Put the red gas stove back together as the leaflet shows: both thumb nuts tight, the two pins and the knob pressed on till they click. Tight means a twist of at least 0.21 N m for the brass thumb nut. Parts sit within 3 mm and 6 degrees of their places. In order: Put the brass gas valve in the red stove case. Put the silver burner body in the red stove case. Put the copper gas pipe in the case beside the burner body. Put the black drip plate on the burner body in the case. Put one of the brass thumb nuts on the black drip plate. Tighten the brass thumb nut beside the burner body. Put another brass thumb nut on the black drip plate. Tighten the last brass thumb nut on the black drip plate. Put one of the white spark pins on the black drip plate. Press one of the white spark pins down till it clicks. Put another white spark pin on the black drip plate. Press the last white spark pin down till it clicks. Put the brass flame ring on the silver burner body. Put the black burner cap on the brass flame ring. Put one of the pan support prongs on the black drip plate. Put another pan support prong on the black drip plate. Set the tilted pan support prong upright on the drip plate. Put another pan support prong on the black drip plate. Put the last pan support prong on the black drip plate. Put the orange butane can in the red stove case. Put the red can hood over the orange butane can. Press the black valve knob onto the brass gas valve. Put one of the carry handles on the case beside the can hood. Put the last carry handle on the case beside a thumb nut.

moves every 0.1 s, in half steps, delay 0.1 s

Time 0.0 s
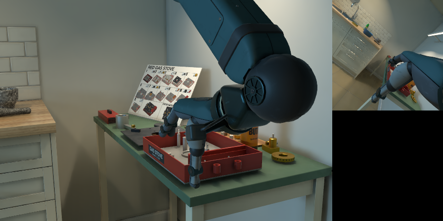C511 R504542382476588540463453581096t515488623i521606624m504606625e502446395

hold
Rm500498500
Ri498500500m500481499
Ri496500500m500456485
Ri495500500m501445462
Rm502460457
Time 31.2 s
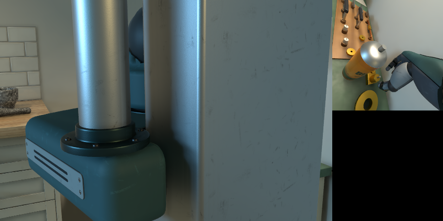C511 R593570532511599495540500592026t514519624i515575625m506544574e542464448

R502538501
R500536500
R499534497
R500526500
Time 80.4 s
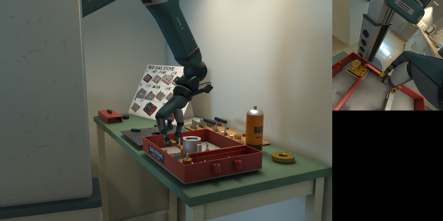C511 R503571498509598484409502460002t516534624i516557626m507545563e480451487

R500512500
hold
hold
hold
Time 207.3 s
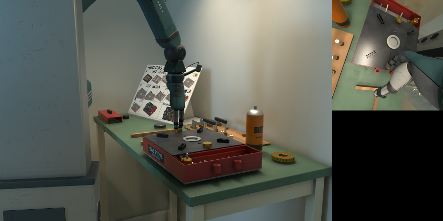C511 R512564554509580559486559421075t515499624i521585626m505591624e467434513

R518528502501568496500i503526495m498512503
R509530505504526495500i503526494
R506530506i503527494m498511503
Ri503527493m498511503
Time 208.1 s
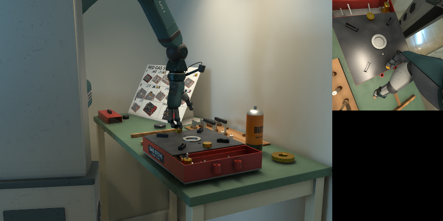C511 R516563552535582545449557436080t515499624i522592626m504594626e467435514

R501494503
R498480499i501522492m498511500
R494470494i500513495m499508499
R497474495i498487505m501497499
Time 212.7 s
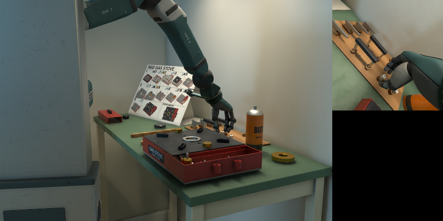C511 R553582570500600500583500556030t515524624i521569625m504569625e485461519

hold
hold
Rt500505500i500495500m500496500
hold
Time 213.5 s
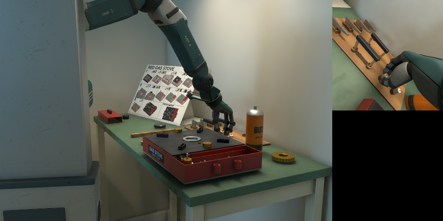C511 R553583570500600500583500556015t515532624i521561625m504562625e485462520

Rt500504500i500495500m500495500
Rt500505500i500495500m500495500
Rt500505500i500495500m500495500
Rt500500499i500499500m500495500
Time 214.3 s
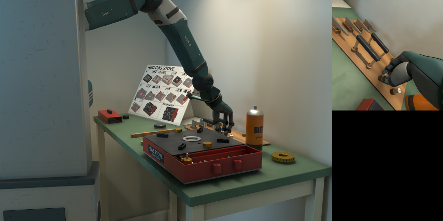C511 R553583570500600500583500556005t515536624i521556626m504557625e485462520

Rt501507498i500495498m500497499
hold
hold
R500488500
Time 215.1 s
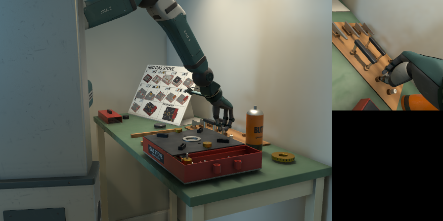C511 R553576570500600500583500556005t515536624i521555625m504557625e484457518

R500470500
R500482500
hold
hold
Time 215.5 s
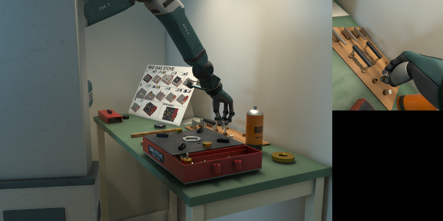C511 R553572570500600500583500556005t515536624i521555625m504557625e482454517

R499480497
R495458490500502500500
R483448467502506501500
R470454442502508501500
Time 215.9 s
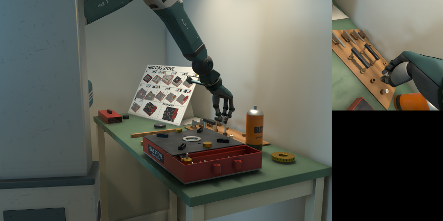C511 R551565567500600501584500555005t515536624i521555625m504557625e480448515

R461472424501512503500
R457490413501514503500t501508498i499494498m500496498
R455500410501516503500t502509498
R456500408501516503500t502510497
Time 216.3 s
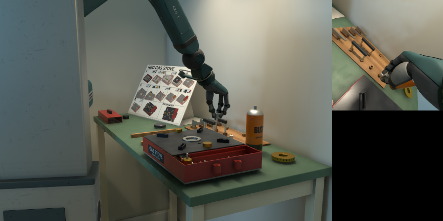C511 R542562549499600503589500546004t515536624i521555625m504556625e475437506

R456500408501516503500
R457500406502518501500t501510497i500493498
R457502406502520501500m501496498
R456502408501520503500
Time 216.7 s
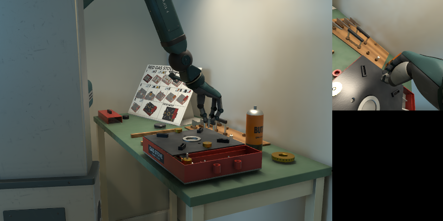C511 R533561529499600505594499534004t515537624i521555626m504556625e471431498

R459504413501520503500
R463508421501518503500
R476520444500512500500
R488530471500506500500
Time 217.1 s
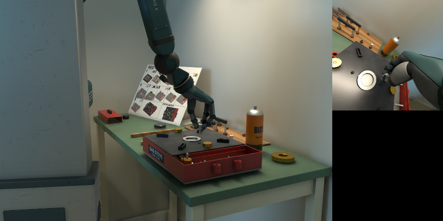C511 R525563515499600507597500522004t515537624i522555626m504556625e470428492

R497524489
hold
hold
hold
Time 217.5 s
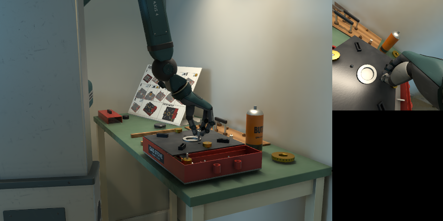C511 R524567512499600507598500521004t515537624i522555626m504556625e473430492

R501512498502502501500
R501522496502504501500
R501524498
R500524500
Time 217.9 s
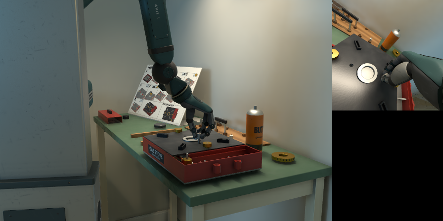C511 R525570512499600508598500519004t515537624i522554626m504556625e476433492

hold
R500506500
hold
hold
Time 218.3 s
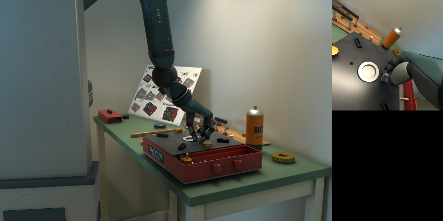C511 R525572512499600508598500519004t515537624i522554626m504556625e477434493

Rt501505499i499497499m500498500
Rt499500500i500499500m500499500
Rt500498500i500502500m500502500
Rt500496500i500504500m500505500
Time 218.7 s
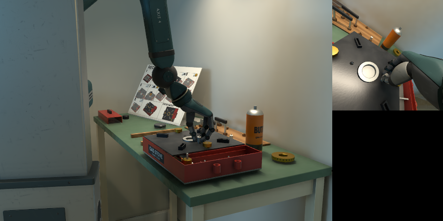C511 R525572512499600508598500519005t515535625i522555626m504556625e477434493

Rt500493500i500511500m500509500
Ri500511499m500509500
R500500500t500497500i500506500m500504501
hold
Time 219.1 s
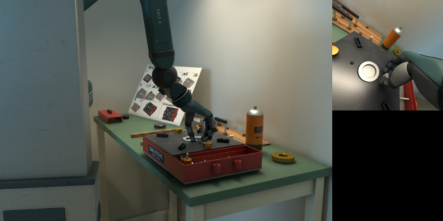C511 R525572512499600508598500519022t515529625i522566625m504566625e478434493

Ri500499500m500499500
hold
R500492500498498499500
R500478500496494499500
R500474500492488499500
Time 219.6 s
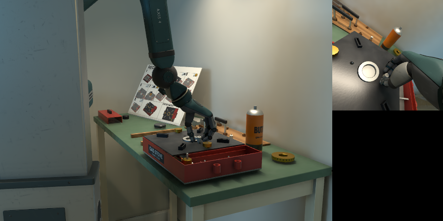C511 R525571512499600507598500520021t515529625i522565625m504565625e476433492

R499482502488484498500
R499492502490486499500
hold
hold
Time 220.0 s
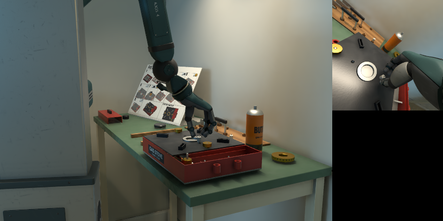C511 R525568512500600500595500530021t515529625i522565625m504565625e474431492

Rt500506500i500496500m500495500
hold
Rt500506500i500496500m500495500
Rt500506500i500496500m500495500
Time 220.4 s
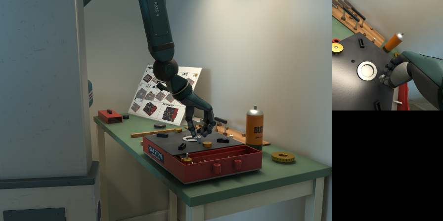C511 R525568512500600500595500530013t515534625i522561625m504561625e474431492

Rt500505500i500496500m500495500
Rt500505500i500495500m500495500
Rt500506500i500495500m500495500
Ri500495500m500495500
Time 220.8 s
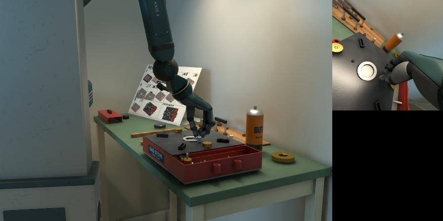C511 R525568512500600500595500530001t515540625i522556625m504555625e474431492

Rt500502500i500495500
Rt500506498i499497499m500498499
Rt500507497i499497498
Rt500509497i499496498m500497498
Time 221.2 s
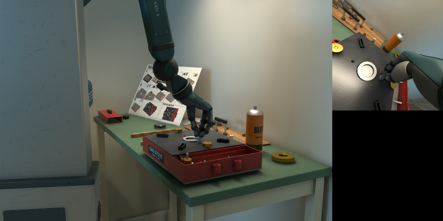C511 R525568512500600500595500530000t515542625i521553625m504552625e474431492

hold
R502500501
R502506501
R500510500
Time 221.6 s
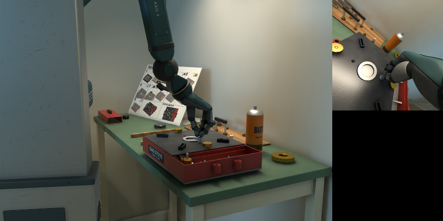C511 R525568512500600500595500530000t515543624i521553625m504551625e474431492

R500514500
R500518500500500500500
R498522499
R497522501t501509497i500495498
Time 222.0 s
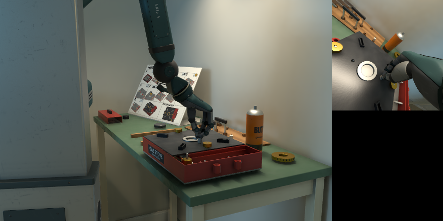C511 R525569512500600500595500530000t515543625i521553625m504550623e476432492

Rt501511496i500494498m500499501
R500516500
Rt501513496i499494498
hold
R499514502t501515494i499493497m500499500
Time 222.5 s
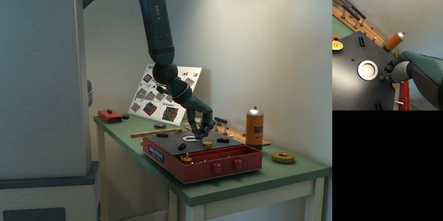C511 R525570512501600500595499530000t516542625i521551625m504549623e476433493

R499498502t501516494m500498500
R500478500t501517493i499492496
R502460501
R498454499t502512495i499492497
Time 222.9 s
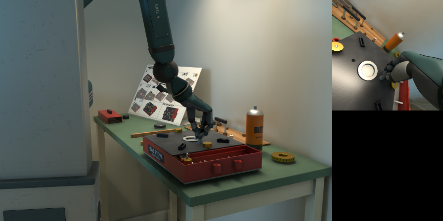C511 R525567512500600500595500530000t515545624i521552625m504549624e472429491

R498472499t502513495
R500492500t502514494i500490496
Rt502515493i500489495m501497498
Rt502516493i499488495m501496498
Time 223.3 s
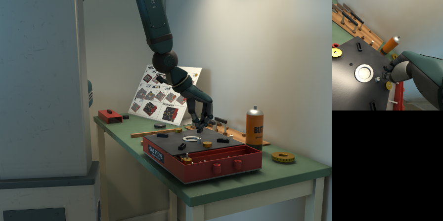C511 R525562512500600500595500530000t515545624i521553625m504549624e469427490

R501500503
R513500517500496500500t502507497i499496498m500502500
R526500536500494500500t501491500i500507500m499513501
R541500555500492500500t500480501i500513500m500518502
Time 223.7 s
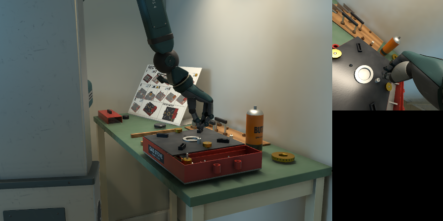C511 R527562514500600500595500531000t515545624i521553625m505551624e470428492

R552500567500490500500t500480501i500515500m500513500
R558500575500488500500m500509500
R560500580500488500500
R560500580501490498500
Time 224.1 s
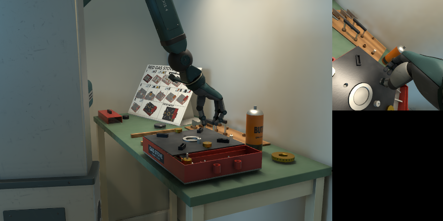C511 R538562529499600500592501539027t515526624i522568625m504567625e474433499

R560498580501490498500
R560498580501490498500
R558504580501492498500
R551522571503494499500
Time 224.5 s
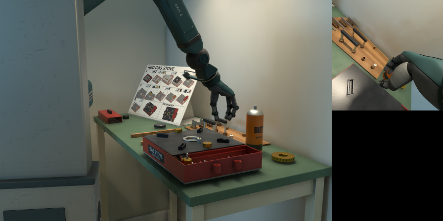C511 R552562546500600499589501546030t515524624i522569625m504569625e479442506

R541540555503496499500
R523546533
R508540513501498498500
R501524503
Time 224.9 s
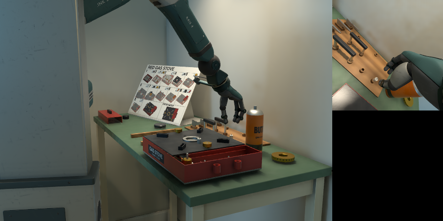C511 R559569556499600500588501548030t515524624i522569625m504569625e484450510

hold
hold
hold
R498516499
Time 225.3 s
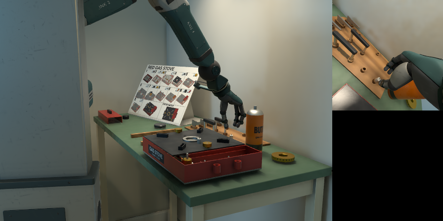C511 R559572557500600500587500549030t515524624i522569625m504569625e485453511

R499532497
R501538498
R501536498
R500532500
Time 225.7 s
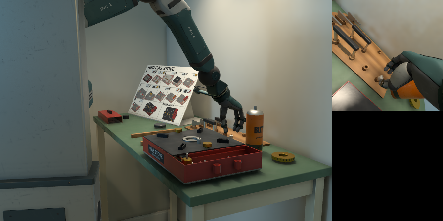C511 R559577556500600500587500549030t515524624i522569625m504569625e487456512

R500526500
R500516500
hold
hold
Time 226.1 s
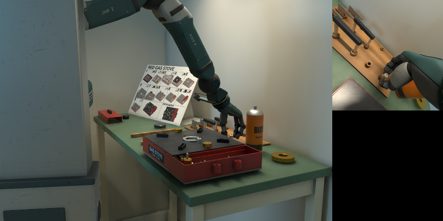C511 R559583556500600500587500549030t515524624i522569625m504569625e489460513

R500498500
Rt500505500i500496500m500496500
hold
Rt500505500i500496500m500495500
Rt500504500i500496500m500495500
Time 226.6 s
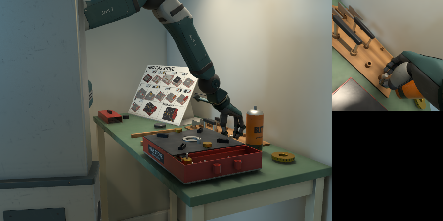C511 R559583556500600500587500549024t515528624i522566625m504566625e489460513

Rt500504500i500496500m500495500
Rt500504500i500496500m500495500
Rt500504500i500496500m500495500
Rt500504500i500496500m500495500
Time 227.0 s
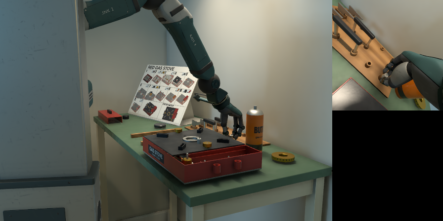C511 R559583556500600500587500549012t515533624i522561625m504560625e489460513

Rt500504500i500496500m500495500
Rt500504500i500496500m500495500
Rt500501500i500499500m500499500
Rt500505498i499498499m500499499
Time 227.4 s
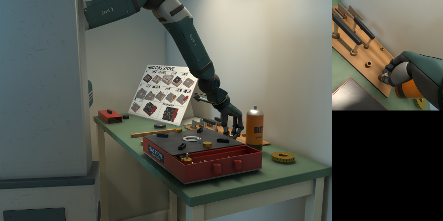C511 R559583556500600500587500549006t516535625i522558626m504555626e489460513

Rt500509497i499496498m500498498
Rt501511496i499494498m500497498
hold
R500498500i500493498m501496499
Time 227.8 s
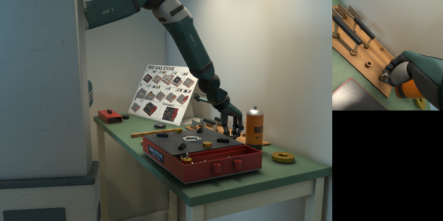C511 R559583556500600500587500549004t516537624i521558625m504555625e489460513

R500486500t500507498i500494498m501497499
R500474500t500506498i500495498
R500468500
R500466500
